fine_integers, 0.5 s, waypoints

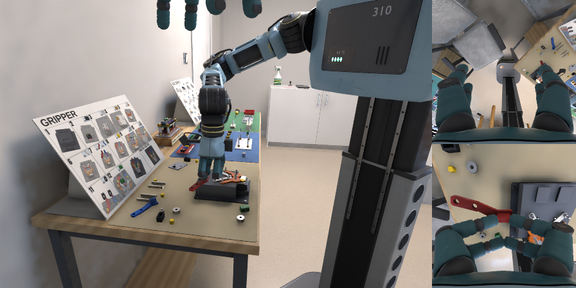R 396 -189 77, 1 0 -100, -64 -77 -1, 12, tips 19 -14 108, 19 14 109, -19 6 104, -19 -7 104. L 563 87 448, 0 0 -100, 0 -100 0, 112, tips 19 66 131, 19 -66 131, -19 -66 131, -19 66 131. Base. Camera 695 350 401, -47 -82 -33, -87 50 0
39577,-18919,7680,-29521,10668,-167,1226,1859,-1448,10847,1857,1399,10889,-1857,632,10437,-1857,-654,10422,56287,8653,44776,-31405,-15,52,11170,1857,6611,13104,1857,-6609,13103,-1857,-6608,13104,-1857,6615,13101,0,0,0

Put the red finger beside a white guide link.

37949,-24871,7644,-30786,-6193,-23,0,1859,-796,10456,1857,404,10281,-1857,456,10328,-1857,-479,10283,56358,8660,44751,-31413,-11,34,11170,1857,6611,13104,1857,-6609,13103,-1857,-6608,13104,-1857,6615,13101,52,-17,-2
